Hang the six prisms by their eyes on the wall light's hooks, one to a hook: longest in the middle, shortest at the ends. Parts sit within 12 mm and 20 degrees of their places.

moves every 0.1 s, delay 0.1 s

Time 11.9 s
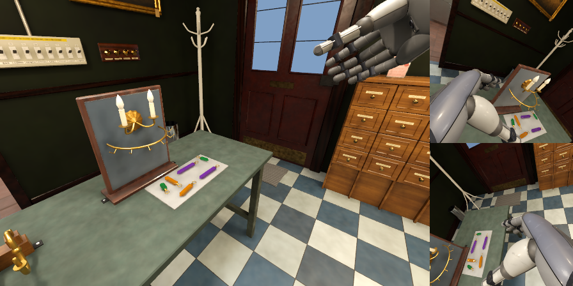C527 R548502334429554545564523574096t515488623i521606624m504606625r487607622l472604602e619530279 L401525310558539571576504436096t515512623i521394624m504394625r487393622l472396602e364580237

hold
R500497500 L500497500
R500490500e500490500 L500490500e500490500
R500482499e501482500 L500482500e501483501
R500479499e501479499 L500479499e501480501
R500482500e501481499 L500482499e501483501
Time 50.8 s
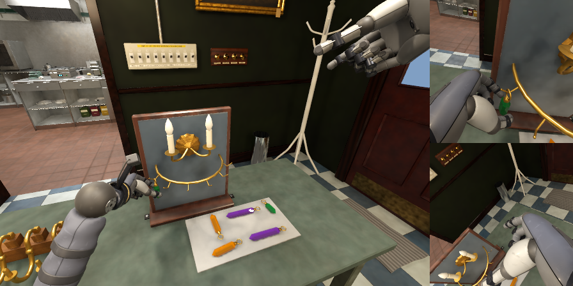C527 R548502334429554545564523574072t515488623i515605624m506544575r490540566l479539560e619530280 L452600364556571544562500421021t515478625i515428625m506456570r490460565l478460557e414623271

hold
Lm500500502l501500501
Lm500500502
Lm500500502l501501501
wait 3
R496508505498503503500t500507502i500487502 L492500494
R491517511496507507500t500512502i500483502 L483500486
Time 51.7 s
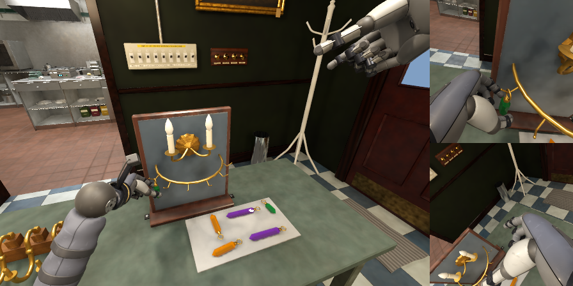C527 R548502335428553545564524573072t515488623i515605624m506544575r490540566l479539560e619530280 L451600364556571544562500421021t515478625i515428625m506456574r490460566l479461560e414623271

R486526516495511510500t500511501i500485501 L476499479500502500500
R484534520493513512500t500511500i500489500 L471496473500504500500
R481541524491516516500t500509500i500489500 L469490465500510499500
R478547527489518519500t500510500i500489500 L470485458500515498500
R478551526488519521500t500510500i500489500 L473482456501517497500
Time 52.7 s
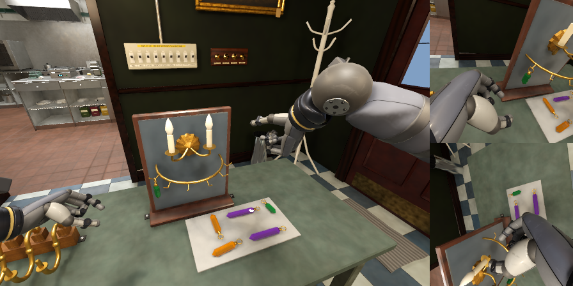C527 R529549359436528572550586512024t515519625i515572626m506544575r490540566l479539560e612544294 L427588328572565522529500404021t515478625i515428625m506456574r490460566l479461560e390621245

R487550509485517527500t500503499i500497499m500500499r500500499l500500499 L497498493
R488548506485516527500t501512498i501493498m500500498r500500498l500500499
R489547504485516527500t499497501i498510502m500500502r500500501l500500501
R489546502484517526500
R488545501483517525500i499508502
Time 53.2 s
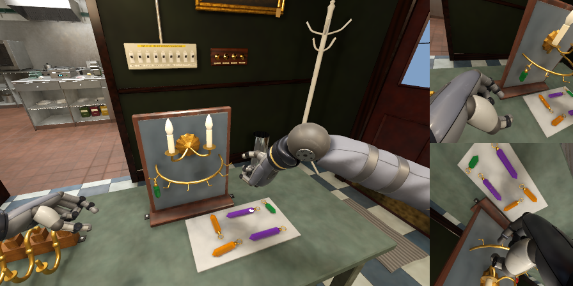C527 R521579363451520585493596473016t515525624i515569625m506544574r490540565l478539559e612564296 L426587325574564520526500403021t515478625i515428625m506456574r490460566l479461560e390621243

R488543501482517525500e499524498
R487541500482517524500
R487540500481518523500
R486539501480518522500
R485538501479517521500
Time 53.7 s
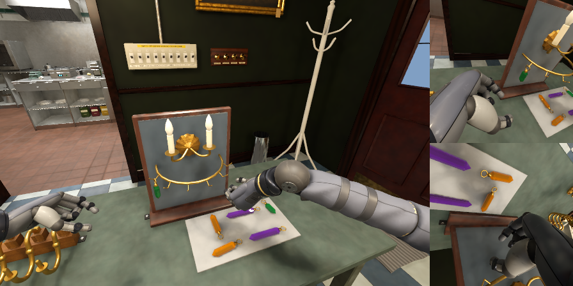C527 R515602364469534589441567454020t515523624i515571626m506544575r490540566l478539559e609578296 L426587325574564520526500403021t515478625i515428625m506456574r490460566l479461560e390621243

R484536502478517520500
R485535502478517520500 L500499500
R485534503478517519500e488522500
R486532503479516517500e488520500
R488527502482513515500e489519499
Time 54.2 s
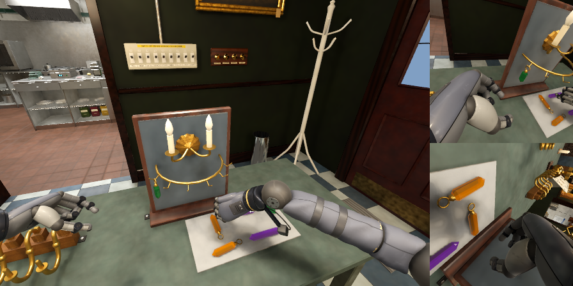C527 R507621365479558579412524459020t515523624i515571626m506544575r490540566l478539559e604589296 L426587325574564520526500403021t515478625i515428625m506456574r490460566l479461560e390621243

R490521502486510512500e491515499
R493515502490507508500
R496510501493505505500
R498505500
hold
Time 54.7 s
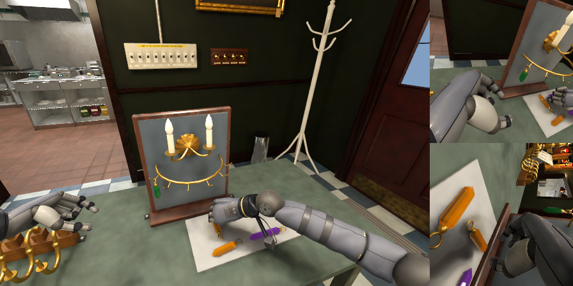C527 R503631366479571567404500470020t515523624i515571626m506544575r490540566l478539559e599596296 L426587325574564520526500403021t515478625i515428625m506456574r490460566l479461560e390620243

R500499500500500501500
hold
hold
R498504498501499499500
R496509496
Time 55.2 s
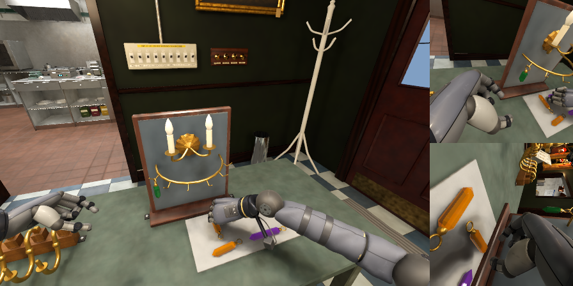C527 R503631366479571567404500470020t515523624i515571626m506544575r490540566l478539559e599597296 L426587325574564520526500403021t515478625i515428625m506456574r490460566l479461560e390620243

R496514496500499500500
R497517498
R499517499500499500500
R500515500
R500512500
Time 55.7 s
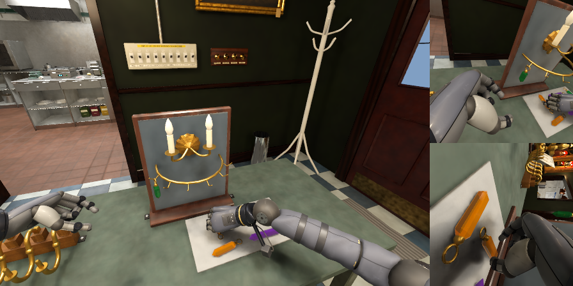C527 R501640364478570567405500469020t515523624i515571626m506544575r490540566l478539559e598600295 L426587325574564520526500403021t515478625i515428625m506456574r490460566l479461560e390620243

R500509499
R500506499
R500504500
R500502500
hold
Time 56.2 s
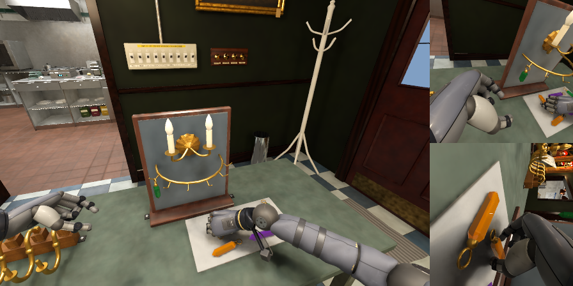C527 R501643364478570567405500468020t515523624i515571626m506544575r490540566l478539559e597602294 L426587326574564520526500403021t515478625i515428625m506456574r490460566l479461560e390620243

hold
Rt500505500i500494499
R500500500i500494500
hold
Rt500504500i500495500
Rt500503500i500493500
Rt500503500
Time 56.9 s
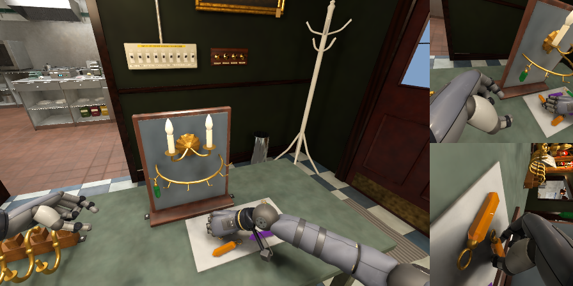C527 R501643364478570567405500468011t515529624i515565626m506544574r490540566l478539559e597602294 L426587325574564520526500403021t515478625i515428625m506456574r490460566l479461560e390620243

Rt500504500i501493499
Rt501503499i501494498m500500499
Rt501509497i502489496m500500497r500500498l501500498
Rt501511497i502488496r500500497
R500498500t501507498i501493498m500500497l501500497
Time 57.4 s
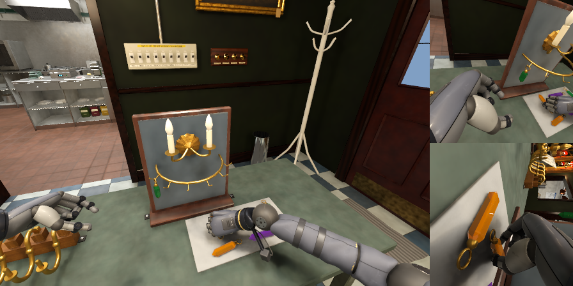C527 R501643364478570567405500469009t515529624i515561625m506544572r490540564l479539558e597602294 L426587325574564520526500403021t515478625i515428625m506456574r490460566l479461560e390620243

R500489500m500500497r500500497
R501478501499500501500m500500497r500500497l500500498
R504470499497499504500m500500497l500500498
R509466498495498508500t500508498i501493498m500500497r500500497l500500498
R517470495491497515500t500510498i501491498m500500497l500501498
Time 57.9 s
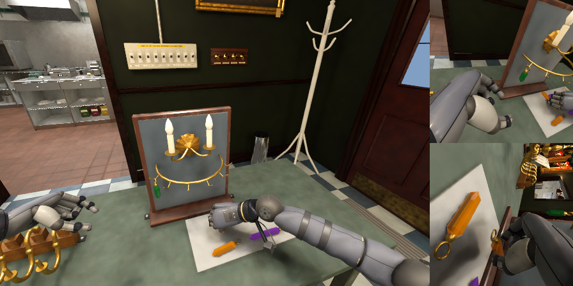C527 R503633364474572565406495468009t515529624i515561625m506544568r491540560l479539555e599599295 L426587325574564520526500403021t515478625i515428625m506456574r490460566l479461560e390620243

R524475494487498523500t501511497i502490497m500500497r499501497l500501498
R528481494484501528500t501513497i502488496m500500497l500501498
R528484494482503531500t501514496i502486495m500500497l500501498
R525488494481505531500t501515496i502485495m500501498r500501499
R522491495480507530500l500501499
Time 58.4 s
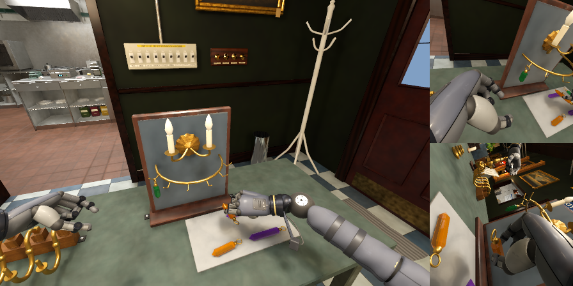C527 R516620359437564544423439480009t515529624i515561625m507545563r490541557l478541552e608606280 L426587325574564520526500403021t515478625i515428625m506456574r490460566l479461560e390620243

R519492496479510529500r500501499
R516493497479512528500t501516495r500501499
R512492497478513526500
R509491499477515524500
R505490500476517521500
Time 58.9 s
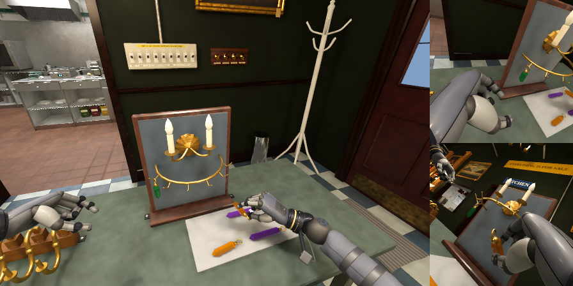C527 R523615358419545539460411521009t515530624i515561625m507545563r490542556l478542551e608615268 L426587325574564520526500403021t515478625i515428625m506456574r490460566l479461560e390620243

R502489501475518518500
R498487502474519514500
R495486504474520511500
R494486505474520508500
R493486505474519507500
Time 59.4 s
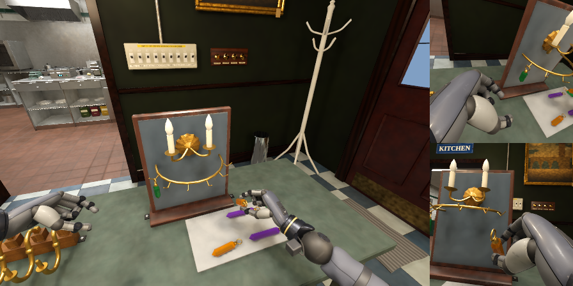C527 R523608359422542546502428569009t515530624i515561626m507545563r490542556l478542551e611616261 L426587326574564520526500403021t515478625i515428625m506456574r490460566l479461560e390620243

R493486506473519505500
R492486507472519504500
R492486507472518503500
R492487506473516502500e475489543
R493488506476513501500
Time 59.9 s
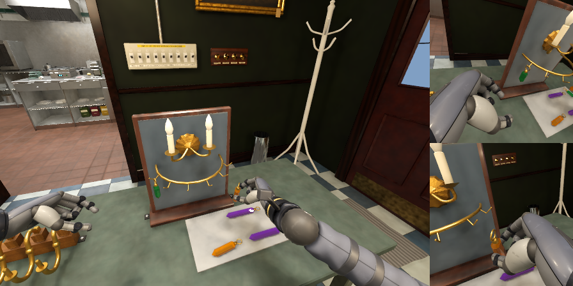C527 R518600363435562544538477590008t515530624i515561626m507545563r490542556l478542551e606606283 L426587325574564520526500403021t515478625i515428625m506456574r490460566l479461560e390620243

R495490506480510501500
R496492503485507501500
R497494501490505500500t502513497i502487496m500500499r500501500
R499497501495503500500t502511497i502489496
Rt502506499i501494498
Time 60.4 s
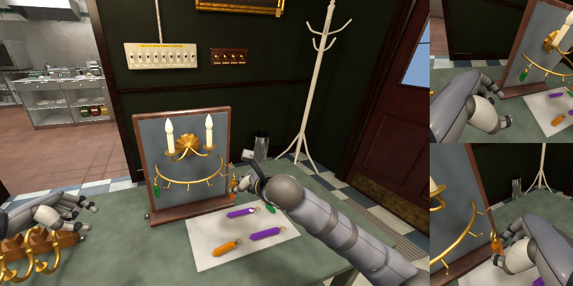C527 R516596364439571535549500587009t515530624i515561626m507545562r490543556l478542551e597603294 L426587325574564520526500403021t515478625i515428625m506456574r490460566l479461560e390620243

Rm500500501
hold
R499500500r500500501l501500501
R494500502
R490500505
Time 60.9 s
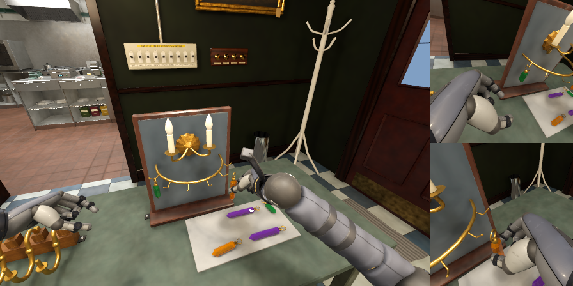C527 R515597365438571535549500587010t516529624i515562625m507545563r490543557l479542552e595603295 L426587325574564520526500403021t515478625i515428625m506456574r490460566l479461560e390620243

R489501506
R490503506t500508498i501492498m500499501
R491505505t500509497i501491497
R492507505t501511497i502489497m499500500r499500499l500500499
R493507504t501512496i502488496m500501499
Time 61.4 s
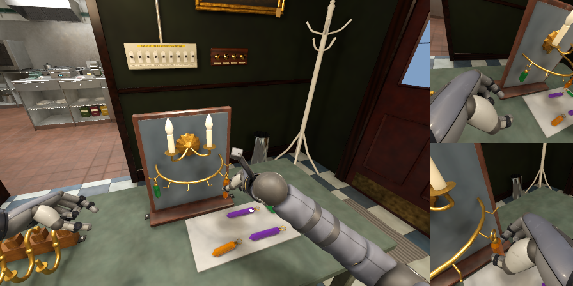C527 R510598367438571535549500587009t515530624i515562625m507544564r490543557l479542552e591604297 L426587325574564520526500403021t515478625i515428625m506456574r490460566l479461560e390620243

R494507503t501511497i501489497
R496505502t501506498i501493498
R498503501t501506499
Rm500499501
Rr500500501l500500501
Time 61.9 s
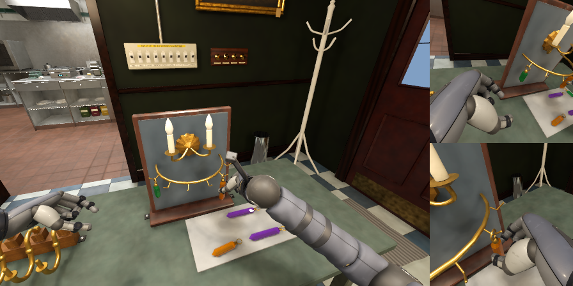C527 R507601369439571535549500587010t515529624i516562625m507545563r489543556l478542551e588605297 L426587325574564520526500403021t515478625i515428625m506456574r490460566l479461560e390620243

hold
hold
R501501500t500504499i500497499
Rt500500499i500499500r500500499l500500499
R500501500t500498500i500501500
Rt500497500i500503500
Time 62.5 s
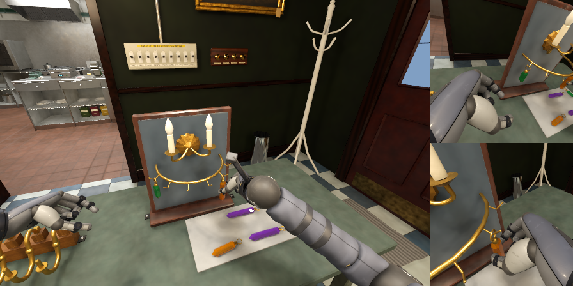C527 R508602369439571535549500587011t515528624i515563626m507544564r490543557l478542551e589605297 L426587325574564520526500403021t515478625i515428625m506456574r490460566l479461560e390620243

Rt500496500i500504499
Rt500494500i500507500m500500502r500499502l501499502
Rt501496500i500506500m500500504r500497503l501499503
Rt500498500m500500506r500498506l501498505
R505500497m499500506r500500504l500500503
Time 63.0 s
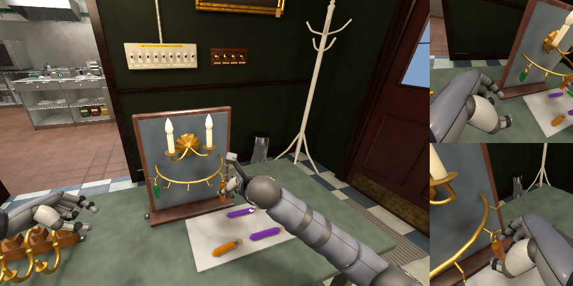C527 R508602369438571535549500587020t515522624i515570625m507544567r490541559l478541554e589605297 L426587325574564520526500403021t515478625i515428625m506456574r490460566l479461560e390620243

R514500491m499500506r500500503l500500503e516497493
R525501488499501499500r500500502
R535504489498504498500m500500502r500500502l500500502
R541512498496509496500m500500501r500500502
R546521511493514493500r500500502l501500501
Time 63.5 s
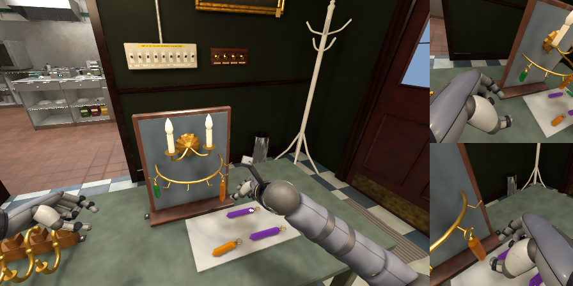C527 R523605365444574537556501583021t515522624i516571625m506544573r490540564l478540558e599604290 L426587326574564520526500403021t515478625i515428625m506456574r490460566l479461560e389620244

R546527522491517491500m500500501r500500502e505494500
R544531528490519491500l501499501e497494506
R540531530490519491500e491497510
R537530530491518491500e486498512
R533527528493516492500e485498512
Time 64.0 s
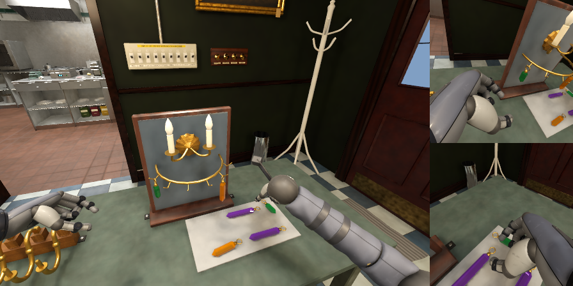C527 R548622380470588537581503559021t515522624i516571625m506544574r490540566l479539559e598602293 L426587325574564520526500403021t515478625i515428625m506456574r490460566l479461560e390620243

R527522524494513494500
R520517518495510495500
R513511512497507496500
R507506507499504498500
R504502503500502499500
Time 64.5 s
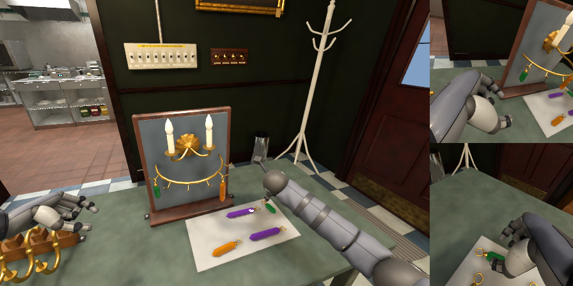C527 R558630388483593533589501545021t515522624i516571625m506544574r490540566l479539559e592602297 L426587325574564520526500403021t515478625i515428625m506456574r490460566l479461560e390620243

hold
hold
R499499500
hold
hold
R499499500
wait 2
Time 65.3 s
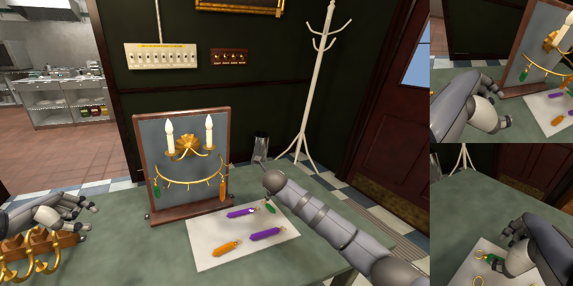C527 R558630389483593534590500544021t515522624i516571625m506544574r490540566l479539559e591602298 L426587325574564520526500403021t515478625i515428625m506456574r490460566l479461560e390620243

hold
R498504497
R496509495
R496514496500499500500
R498517497
R500517498
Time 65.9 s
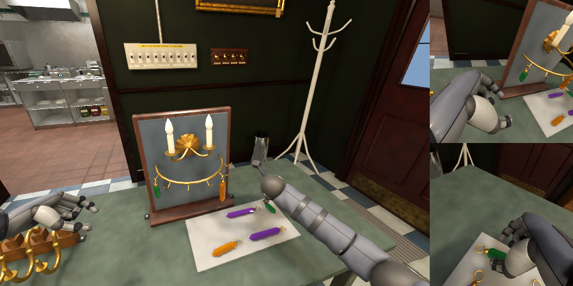C527 R557635387483593534589500545021t515522624i516571625m506544574r490540566l479539559e591603297 L426587325574564520526500403021t515478625i515428625m506456574r490460566l479461560e390621243

R500515500
R500513500
R500510500
R500506500
R500504500
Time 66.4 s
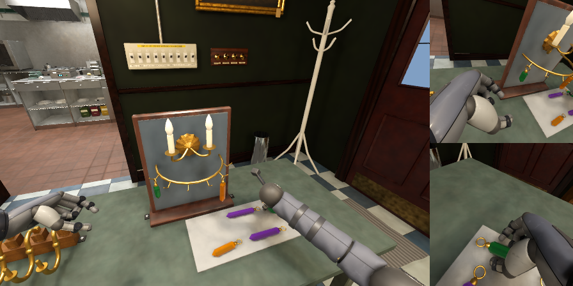C527 R557642387483593534589500545021t515522624i516571625m506544574r490540566l479539559e590607295 L426587325574564520526500403021t515478625i515428625m506456574r490460566l479461560e390620243

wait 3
R500500500t500504500i499496500
hold
Ri500495500
Rt500503500i500495500
Rt500503501i500494500
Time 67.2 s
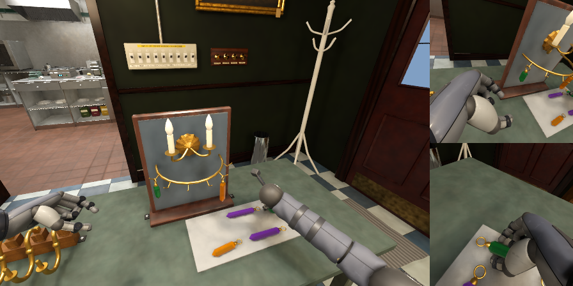C527 R557642387483593534589500545016t515526624i515568626m506544574r490540566l479539559e590607295 L426587325574564520526500403021t515478625i515428625m506456574r490460566l479461560e390621243

R500500500t500503500i500494500
Rt500504500i501494500
Rt500505500i501494500
Rt500504499i501496499
Rt500510497i501490496m500500498r500500498l500500498
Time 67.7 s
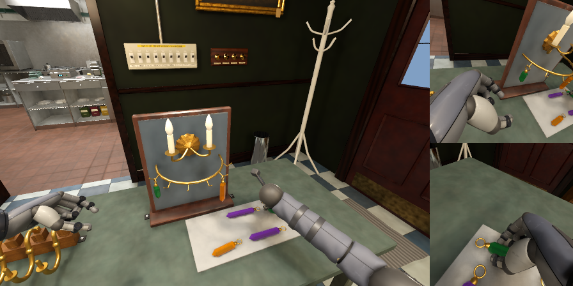C527 R557642387483593534589500545010t515528625i516562626m506544574r490540566l479539559e590607295 L426587325574564520526500403021t515478625i515428625m506456574r490460566l479461560e390621243

R500499500t501516495i502485494m500500497r500500497
R500490500i502485494l501500497e503494503
R500478500t501511497i502490497m500500497r500500497e505490505
R499467501501497504500t501507498i501495498m500500497r500500497l501501498
R497462501503493510500m500500497l500500498
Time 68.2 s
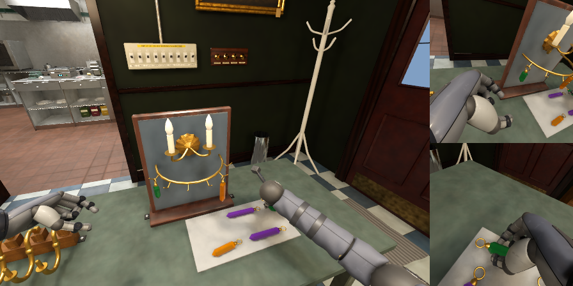C527 R557638387483593534589500545009t515529624i516560625m506544571r490540563l479540556e591604296 L426587325574564520526500403021t515478625i515428625m506456574r490460566l479461560e390620243

R494463503505487517500m500500497r500500497l500500498
R491467503507482523500i501493498m500500497l500500498
R489472503510480527500i501492498m500500497r500501498l500501498
R487477503511480528500t501509498i501490498m500500497r500501498l500501498e521503479
R485480502512481528500t501510498i501489497m500500497
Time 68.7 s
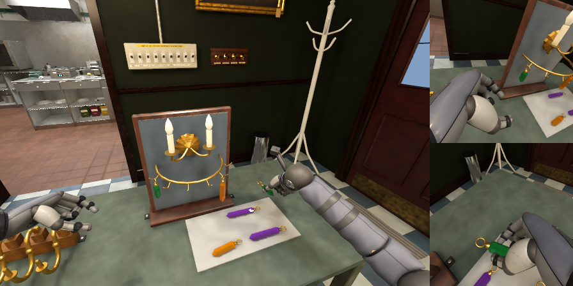C527 R551618389445576534571522567009t515529624i516562625m506544566r490540559l479540553e601602290 L426587325574564520526500403021t515478625i515428625m506456574r490460566l479461560e390620243

R483482502513482528500t501512497i502488496r500501498l500501499
R480484500515484528500t501514496i502486495m500501498l500501499
R479485499516486528500t502516496i503485495r500501499
R477487498516488528500i502486495r500501499
R476487497516490528500
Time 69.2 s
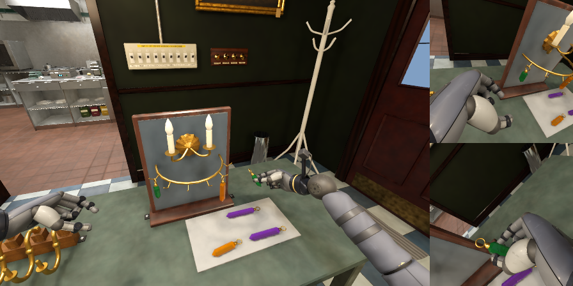C527 R538605388405523521526526593009t516529624i516561625m506545563r490542557l478542551e602612281 L426587325574564520526500403021t515478625i515428625m506456574r490460566l479461560e390621243

R476488496516492527500r499501499
R476489495515493525500
R478490495513495522500t501513496i502487496
R481491495511496518500t501515495i502485495
R486494496508497513500t501513496i502487496
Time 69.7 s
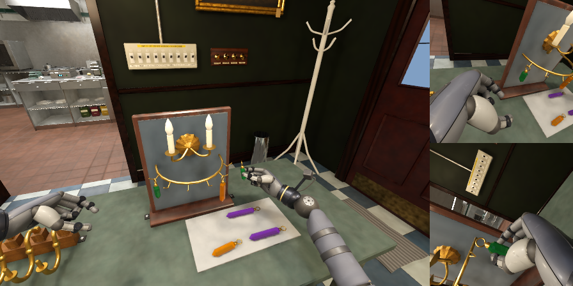C527 R527598386403477509507508599009t516529624i515561625m506545563r490543556l478542551e582625280 L426587325574564520526500403021t515478625i515428625m506456574r490460566l479461560e390621243

R491496498506498509500t501508498i501492498
R496498499t501506498i501493498
R499499499501500501500t501506499m500500501r500500501
hold
Ri501493498m500499501l501499501
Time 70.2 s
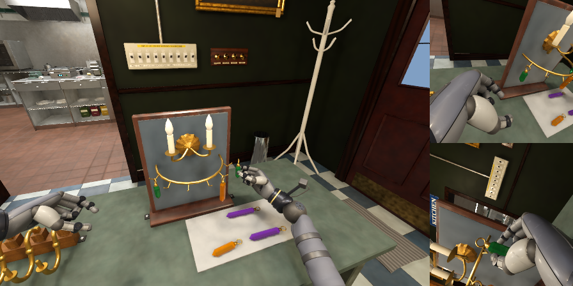C527 R523595385407462503503500600010t516529624i515562626m506545563r489543556l478542551e570628280 L426587325574564520526500403021t515478625i515428625m506456574r490460566l479461560e390620243

R498500500
R493501500
R488502501
R487502501
R488503500499499499500
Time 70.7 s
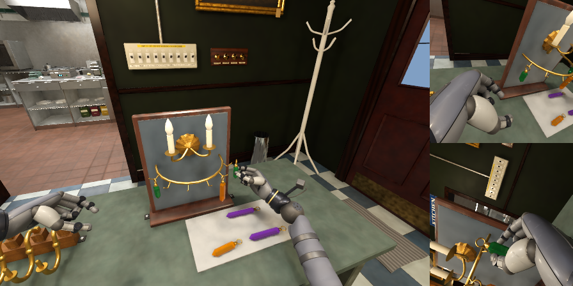C527 R520596385407462503503500600009t516529625i515561625m506544564r490543557l478541552e569628281 L426587325574564520526500403021t515478625i515428625m506456574r490460566l479461560e390621243

R489505500
R490507500500500500500
R491508500
R494507500
R496505500
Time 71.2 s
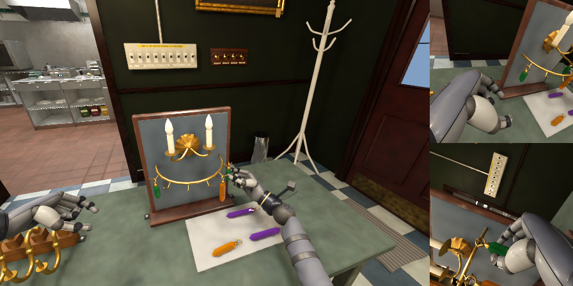C527 R513599385407463502503500600009t516529625i515561625m506544564r490543557l478541552e564629281 L426587325574564520526500403021t515478625i515428625m506456574r490460566l479461560e390621243

R498504500
hold
hold
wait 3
R501500499
hold
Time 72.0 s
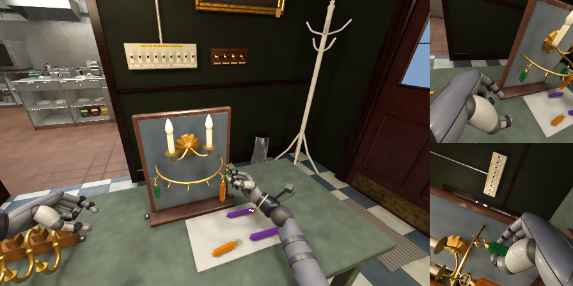C527 R513601385407463502503500600009t516529625i515561625m506544564r490543557l478541552e564629281 L426587325574564520526500403021t515478625i515428625m506456574r490460566l479461560e390621243

hold
hold
R500501500t500504499i500497499
Rt500499500i500499500
Rt500498500i500501500
R500500500t500497500i500503500
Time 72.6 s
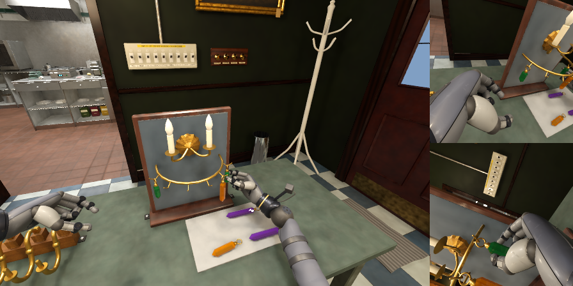C527 R513601385407463502503500600011t515527625i515562626m506544564r490543557l478541552e564629280 L426587325574564520526500403021t515478625i515428625m506456574r490460566l479461560e390621243

Rt501497500i500504500
Rt500494500i500508500m500500502r500500502l500500502
Rt500496500m500499505r500498503
Rt499498500m500500506r500497504l500498505
Rm500500506r500499503l500499503
